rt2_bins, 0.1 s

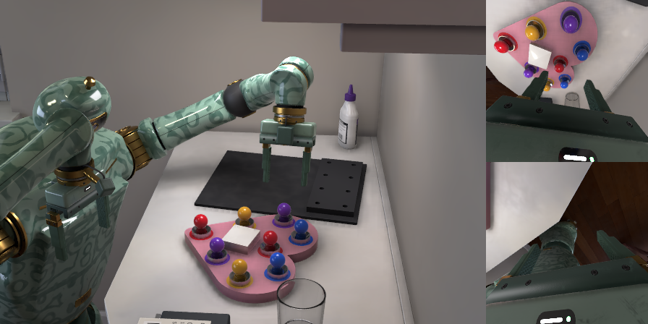R 369 -184 160, 0 0 -100, 0 -100 0, 110. L 616 173 170, 8 -28 -96, 97 22 1, 70. Base. Camera 1093 -946 808, -41 80 -44, 89 46 -1

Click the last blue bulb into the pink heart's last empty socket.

0 128 128 128 128 128 128 0 127 128 128 128 128 128 93 128 128 128
